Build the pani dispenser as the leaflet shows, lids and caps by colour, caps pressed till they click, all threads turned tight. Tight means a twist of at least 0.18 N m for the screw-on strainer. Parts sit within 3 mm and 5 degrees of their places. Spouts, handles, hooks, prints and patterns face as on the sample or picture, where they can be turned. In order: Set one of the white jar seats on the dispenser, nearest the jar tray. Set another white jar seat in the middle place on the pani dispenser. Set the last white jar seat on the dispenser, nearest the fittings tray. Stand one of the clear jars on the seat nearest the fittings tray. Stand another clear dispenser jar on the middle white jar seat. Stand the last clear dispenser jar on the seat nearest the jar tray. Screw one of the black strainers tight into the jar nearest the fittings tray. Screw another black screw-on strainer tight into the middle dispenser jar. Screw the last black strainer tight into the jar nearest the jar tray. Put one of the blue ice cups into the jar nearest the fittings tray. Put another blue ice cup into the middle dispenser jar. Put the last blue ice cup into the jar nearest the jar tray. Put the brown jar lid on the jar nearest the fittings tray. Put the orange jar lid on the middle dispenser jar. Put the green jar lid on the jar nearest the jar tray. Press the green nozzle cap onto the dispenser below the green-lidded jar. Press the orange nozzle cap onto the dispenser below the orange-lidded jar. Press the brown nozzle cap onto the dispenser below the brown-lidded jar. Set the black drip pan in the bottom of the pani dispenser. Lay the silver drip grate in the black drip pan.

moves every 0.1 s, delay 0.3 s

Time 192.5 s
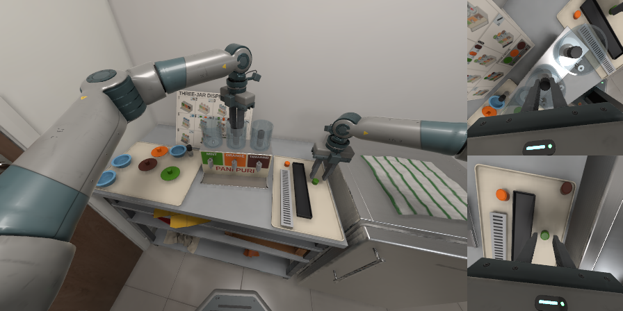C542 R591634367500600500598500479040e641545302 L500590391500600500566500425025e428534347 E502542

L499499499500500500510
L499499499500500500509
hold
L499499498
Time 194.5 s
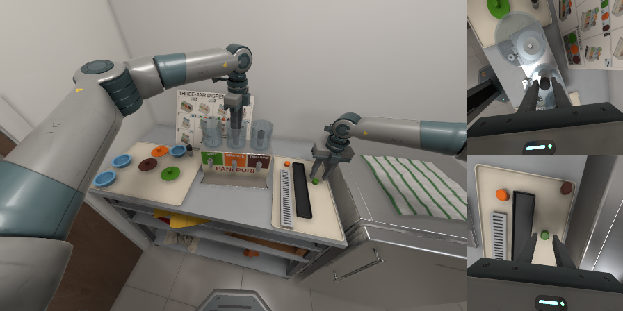C542 R591634367500600500598500479040e641545302 L500590390500600499528501596034e428529346 E502542

L499499499500436500500
L499499499501436500500
L499499498500436500500
L499499499500436500500
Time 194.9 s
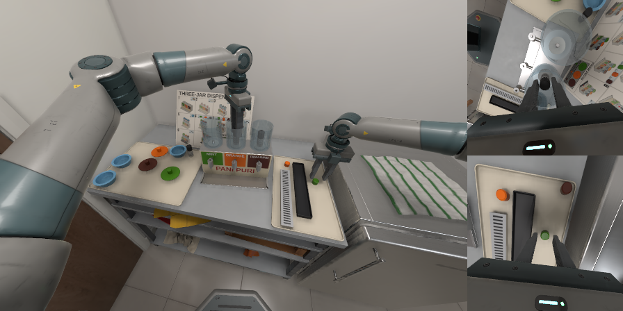C542 R591634367500600500598500479040e641545302 L501590391500600500452500588034e428527345 E502542

L498499499500436500500
L499499499500436500500
L499499499501436500500e504490497
L499499498501436500500
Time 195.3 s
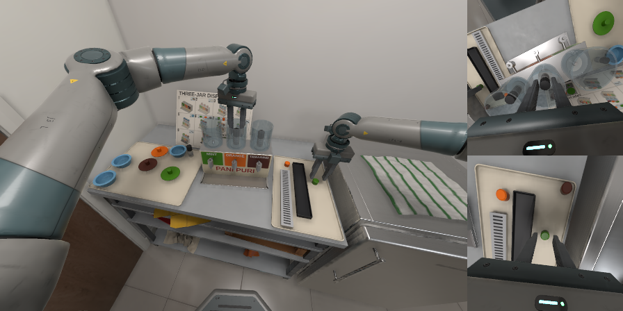C542 R591634367500600500598500479040e641545302 L500590391500600499404500529034e429524344 E502542

L499498498500437500500
L499499498500437500500
L499499500500436500500
L499499499500436500500
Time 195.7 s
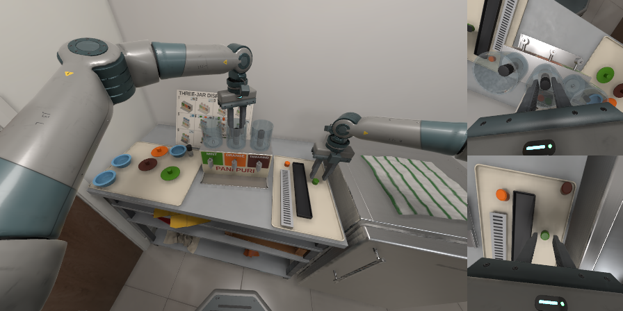C542 R591634367500600500598500479040e641544302 L500590391500600500412500453034e429520343 E502542

L498499499500436500500
L499498499500436500500
L499498499500448500500
L499499499500468500500
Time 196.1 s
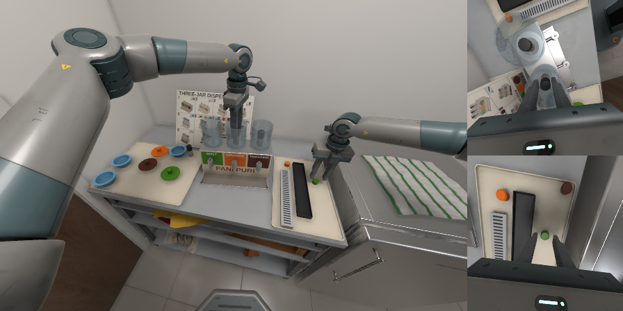C542 R591634367500600500598500479040e641544302 L500590391500600500470500405034e430516342 E502542

hold
hold
L499499498500500500485
hold
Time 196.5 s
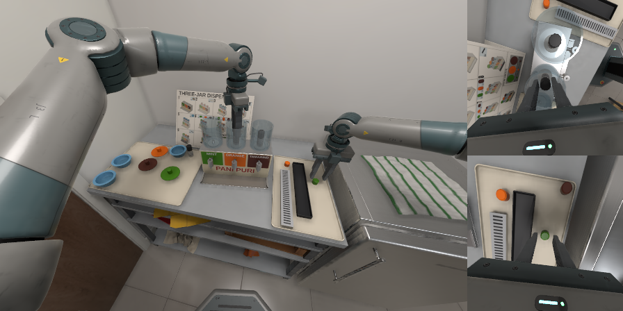C542 R591634367500600500598500479040e641544302 L500590391500600500526500403034e431513341 E502542

hold
hold
hold
hold
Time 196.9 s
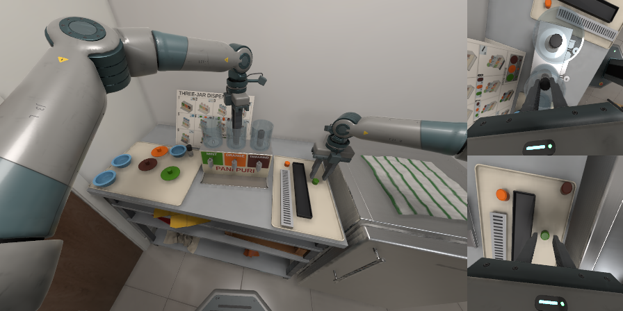C542 R591634367500600500598500479040e641544302 L500590391500600500526500404025e431513341 E502542

L499499499500522500500e501505502
L499499499500544500500
L499499499500560499500
L499499499500563499500
L499499499500563499500
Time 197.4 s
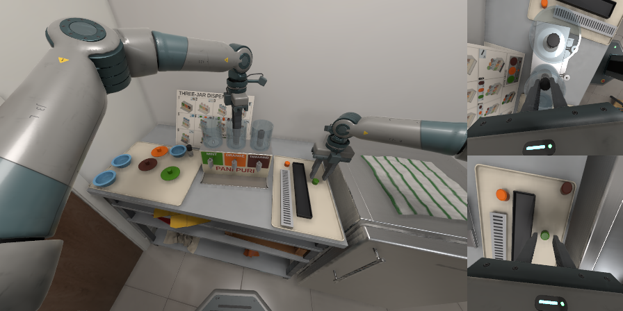C542 R591634367500600500598500479040e641545302 L500590390500600500513500401025e431513341 E502542

L499499499500563499500
L499499499500564499500
L499499499500564499500
L499499499500564499500
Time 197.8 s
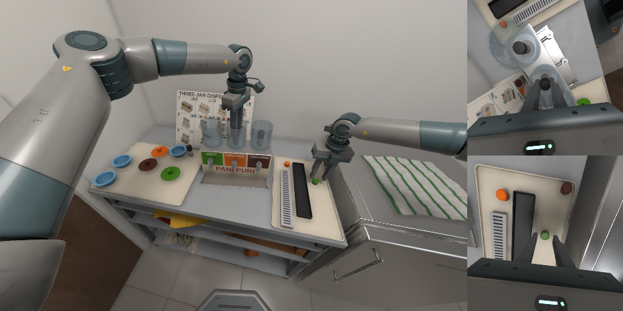C542 R591634367500600500598500479040e641545302 L500590390500600500441500419025e430517342 E502542

L499499499500564500500e501510503
L499499499500564500500
L499499499500564500500
L499499499500564500500
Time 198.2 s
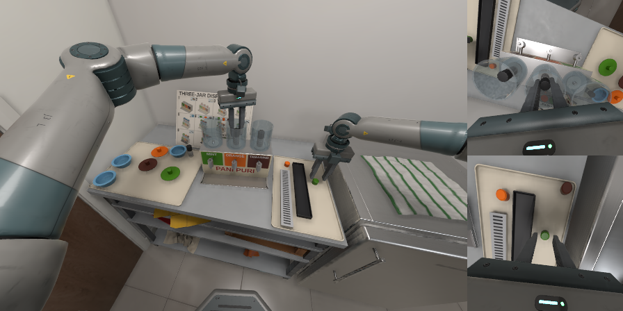C542 R591634367500600500598500479040e641545302 L500590390500600500401500484025e429521344 E502542

L499499499500564500500
L499499499500564500500
L499499499500564500500
L499499499500564500500
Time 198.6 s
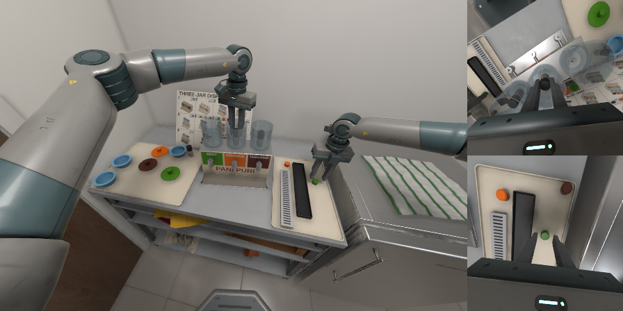C542 R591634367500600500598500479040e641545302 L500591390500600500419500558025e428524345 E502542

L499499499500564500500
L499499499500564500500
L499499499500564500500
L499499499500564500500e503505501
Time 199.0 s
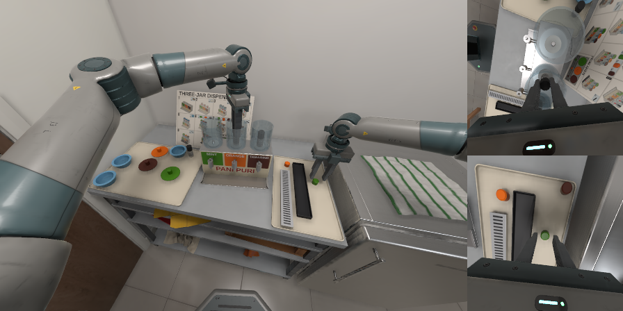C542 R591634367500600500598500479040e641545302 L500591390500600500483500599025e428528345 E502542

L499499499500564500500
L499499499500564500500
L499499499500564500500
L499499499500564500500
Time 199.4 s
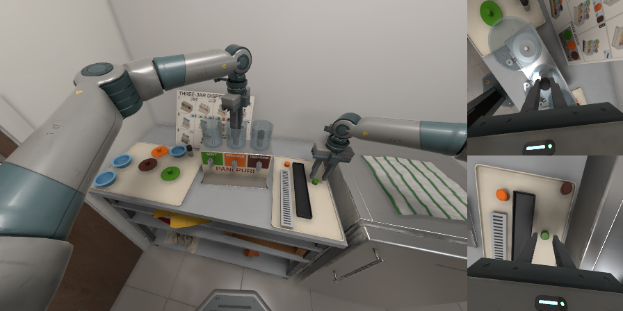C542 R591634367500600500598500479040e641545302 L500591390500600500557500582025e427530346 E502542

L499499499500563500500
L499499499500563500500
L499499499500564500500
L499499499500564500500
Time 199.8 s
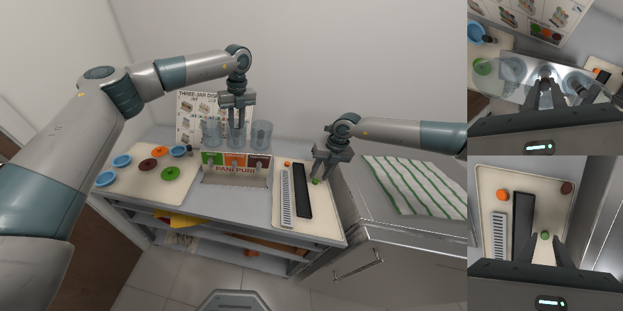C542 R591634367500600500598500479040e641545302 L500591390500600500598500518025e428532346 E502542

L499499499500561500500
L499499499500542500500
L499499499500522500500
hold
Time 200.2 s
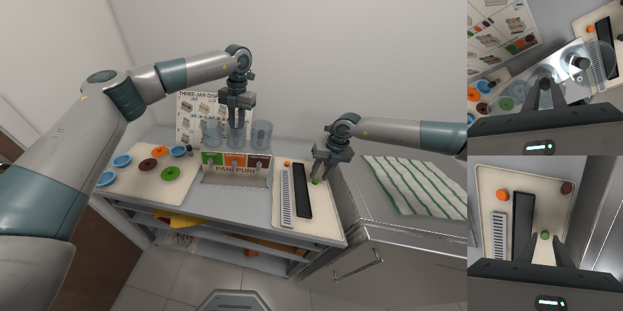C542 R591634367500600500598500479040e641545302 L500591391500600500583500444025e428534347 E502542

hold
hold
L499499499500500500510
L499499499500500500509
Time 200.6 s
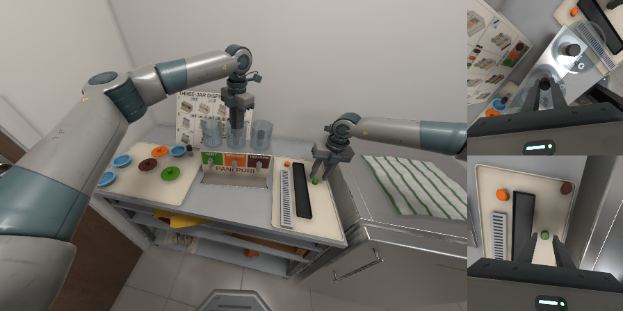C542 R591634367500600500598500479040e641545302 L500591391500600500564500423025e428535347 E502542

hold
hold
L499499499500496500500
L499499499500476500500
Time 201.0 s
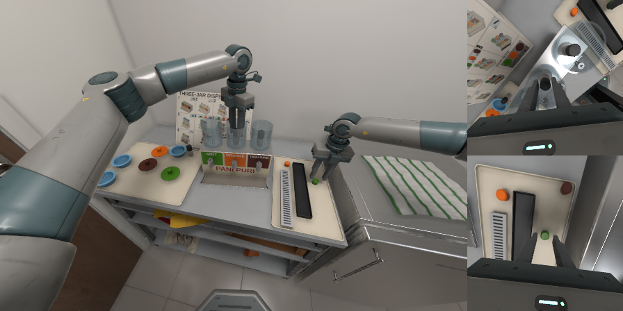C542 R591634367500600500598500479040e641545302 L500591391500600500564500423034e428535347 E502542

L499499499500454500500e502495499
L499499498501439500500
L499498498501433500500
L499498499500432500500
L499499499500431499500
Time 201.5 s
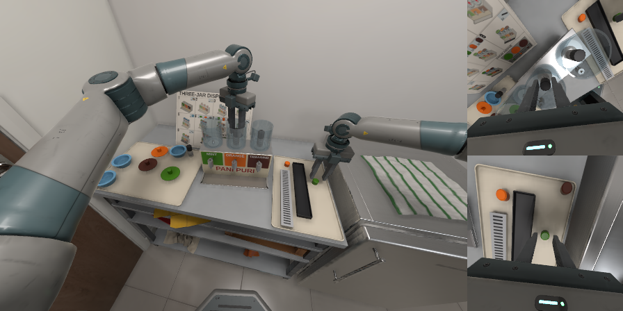C542 R591634367500600500598500479040e641545302 L501591391500600500581500441034e428534347 E502542

L499499499500432499500
L498499499500432500500
L498499499500432500500
L499499499500431500500
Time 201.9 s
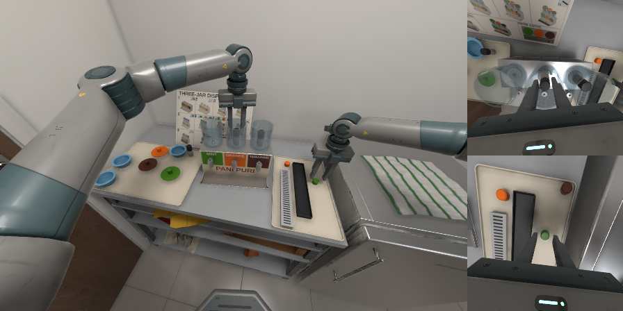C542 R591634367500600500598500479040e641545302 L501590391500600500598500518034e428532346 E502542

L499499499500431500500
L499499499500432500500e504493499
L499499498500432500500
L499499498500432500500
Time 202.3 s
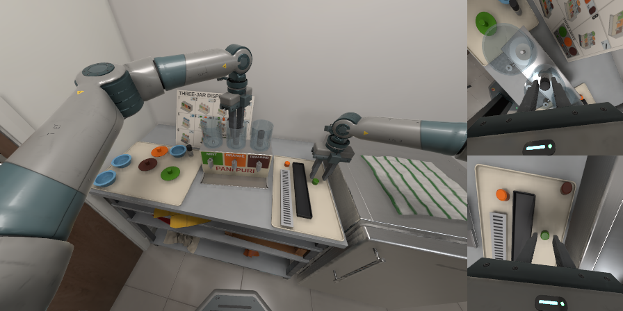C542 R591634367500600500598500479040e641545302 L500591391500600500553500585034e428530346 E502542

L499499498500432500500
L499499499501432500500
L499499499501431500500
L499499499501431500500e503491498
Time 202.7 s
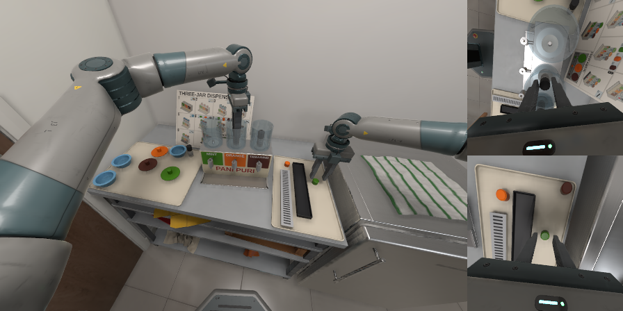C542 R591634367500600500598500479040e641545302 L500591390500600499472500596034e428527345 E502542

L499499499500431499500
L499498499500432500500
L499499499500432500500
L499499499500432500500
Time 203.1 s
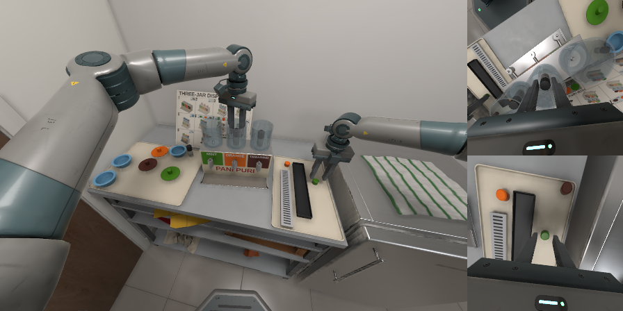C542 R591634367500600500598500479040e641545302 L500591390500600500410500544034e428524345 E502542

L499499499500432500500
L499498499500432500500e507489497
L499499498500431500500
L499499499500431500500
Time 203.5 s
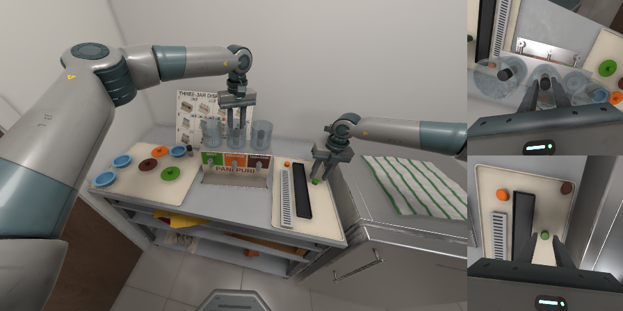C542 R591634367500600500598500479040e641545302 L500591391500600500407500463034e429521344 E502542

L499499499500432500500
L498499499500436500500
L498499499500455500500
L499499498500477500500
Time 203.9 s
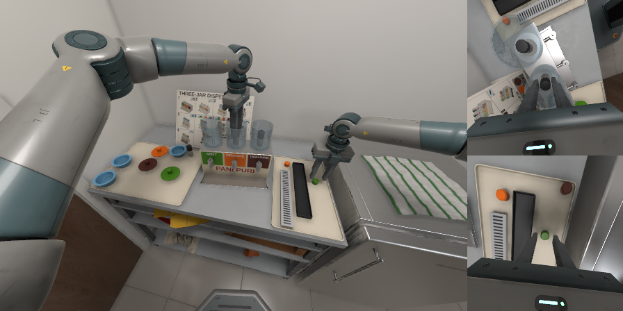C542 R591634367500600500598500479040e641545302 L500591391500600500465500406034e430516342 E502542

hold
L499499499500499500485
hold
hold
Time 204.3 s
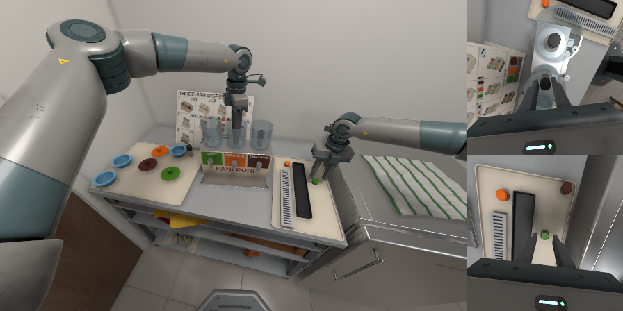C542 R591634367500600500598500479040e641545302 L500591391500600500524500403034e431513341 E502542

hold
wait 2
L499499499500523500500
L499499499500546500500
L499499499500563500500
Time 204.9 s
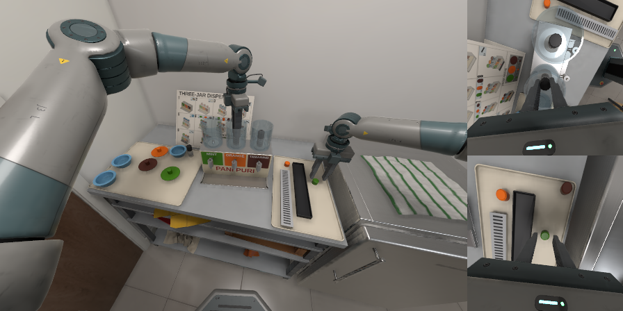C542 R591634367500600500598500479040e641545302 L500591391500600500525500403025e431513341 E502542

L499499499500567500500
L499499499500568500500
L499499499500569500500
L499499499500569499500
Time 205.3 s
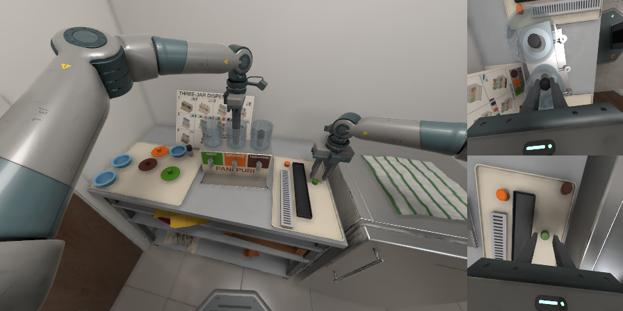C542 R591634367500600500598500479040e641545302 L500591390500600500472500404025e430516342 E502542

L499499499500568499500e501511504
L499499499500568499500
L499499499500568500500
L499499499500569500500
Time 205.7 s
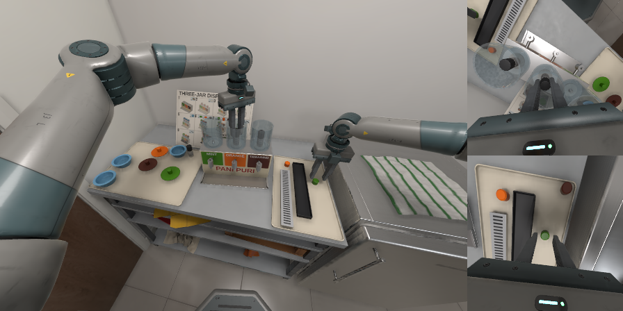C542 R591634367500600500598500479040e641545302 L500591390500600500410500457025e429520344 E502542

L499499499500569500500
L499499499500568500500
L499499499500568500500
L499499499500568500500
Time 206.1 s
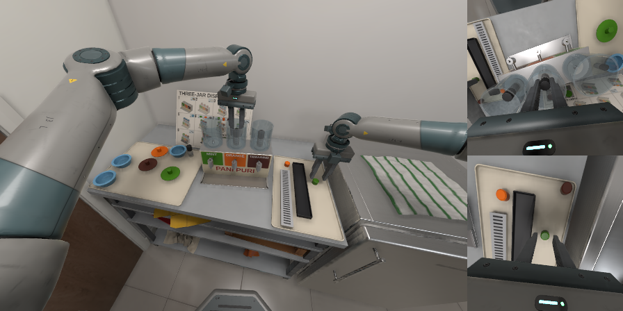C542 R591634367500600500598500479040e641545302 L500591390500600500407500537025e428524344 E502542

L499499499500569500500
L499499499500569500500
L499499499500568500500
L499499499500568500500e504506502
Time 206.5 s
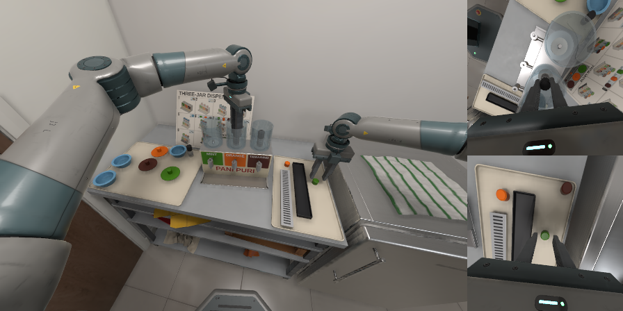C542 R591634367500600500598500479040e641545302 L500591390500600500465500594025e428527345 E502542

L499499499500568500500
L499499499500569500500
L499499499500569500500
L499499499500568500500
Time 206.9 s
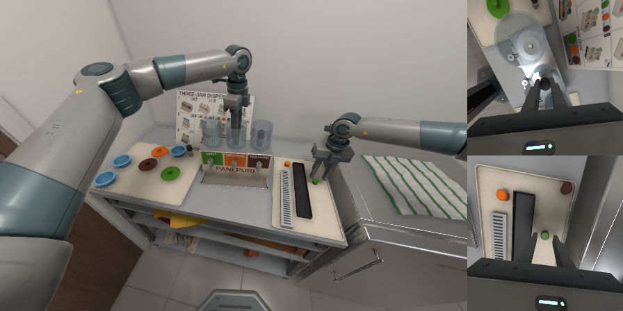C542 R591634367500600500598500479040e641545302 L500591390500600500546500589025e427530346 E502542

L499499499500568500500
L499499499500568500500
L499499499500569500500
L499499499500569500500
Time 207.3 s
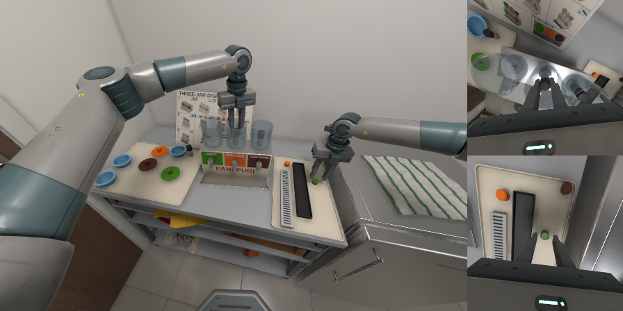C542 R591634367500600500598500479040e641545302 L500591391500600500597500526025e427532346 E502542

L499499498500567500504
L499499498501548500500
L498499498501527499500
hold
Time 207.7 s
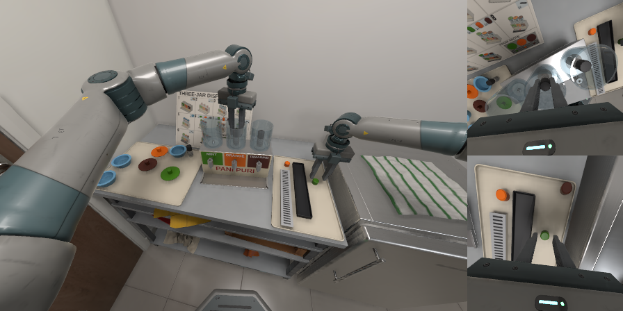C542 R591634367500600500598500479040e641545301 L500591391500600499586500448026e428534347 E502542

L499499499500504500500
hold
hold
hold
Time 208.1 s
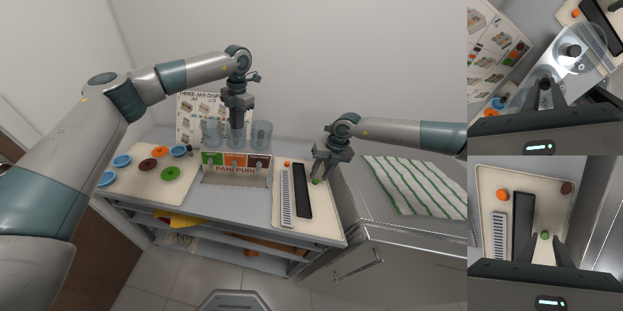C542 R591634367500600500598500479040e641545302 L500591391500600500566500425025e427535347 E502542

L499499499500502500513
hold
hold
hold
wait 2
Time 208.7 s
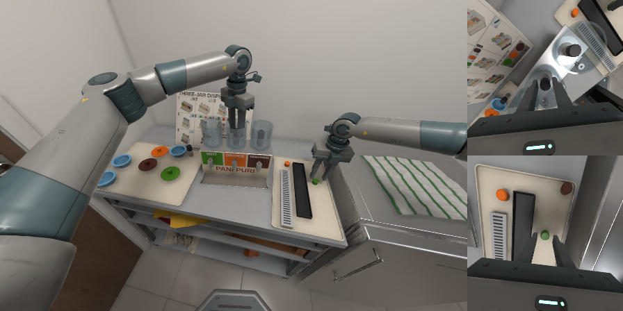C542 R591634367500600500598500479040e641545302 L501591391500600500565500424038e428535347 E502542

L499491499500496500500
L499483499500492500500
L499470499500486500500
L498462499500482500500
L496455506500480500500
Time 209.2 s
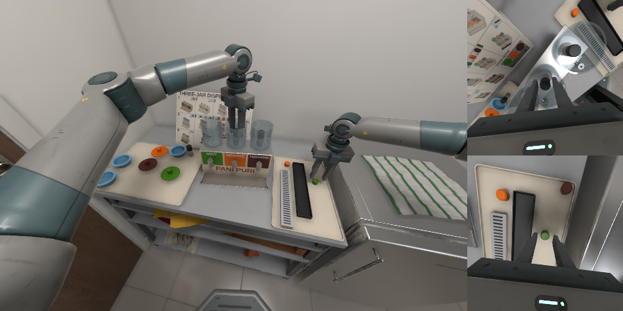C542 R591634367500600500598500479040e641545301 L500590391500600500566500425038e428535347 E502542

L493456515500479500500
L486467526500479500500
L480482533500479500500
L473496536500478500500
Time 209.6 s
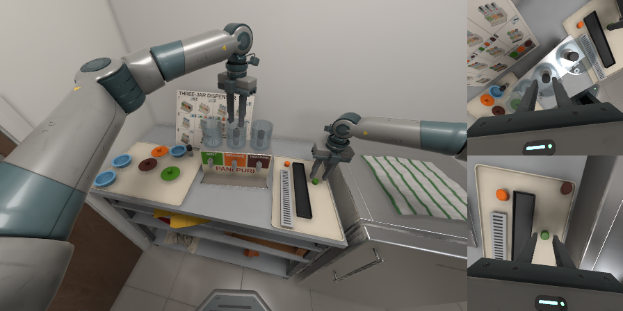C542 R591634367500600500598500479040e641545302 L500577392500600500580500441038e430528346 E502542

L467506534500478500500
L462519529501478500500
L459530524501479500500
L456539519501480500500
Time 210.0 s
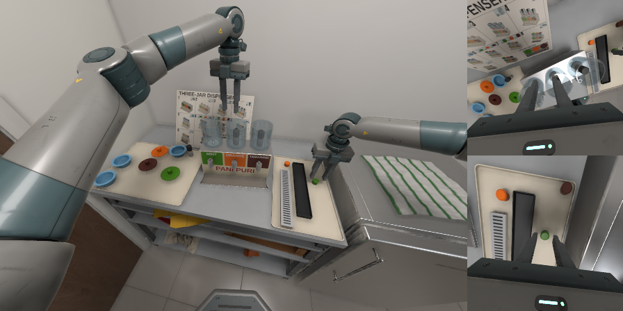C542 R591634367500600500598500479040e641545302 L493571404500600499593499464038e434523345 E502542

L454542514501482500500
L453544510501483500500e467523502
L452543507500483500500
L452543503500484500500
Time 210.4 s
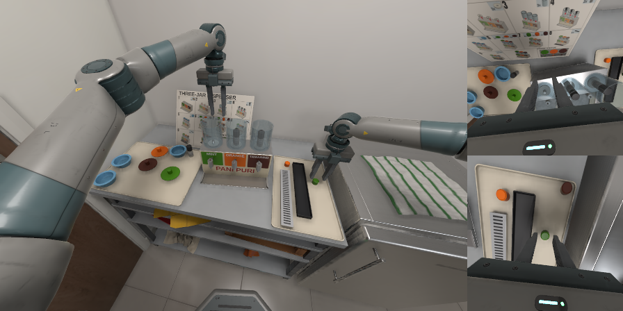C542 R591634367500600500598500479040e641545302 L479581413500600499599499489038e429529346 E502542

L452543501500485500500
L452544499500486500500
L452544498500487500500
L454543496500488500500
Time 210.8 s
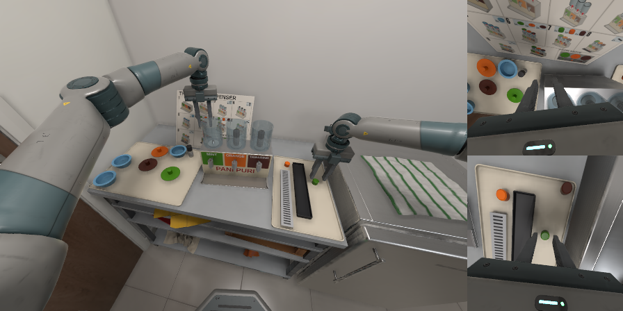C542 R591634367500600500598500479040e641545301 L463597415500600500600500509038e416537345 E502542

L458541495500489500500
L469533495500492500500
L480524497500495500500
L491513498
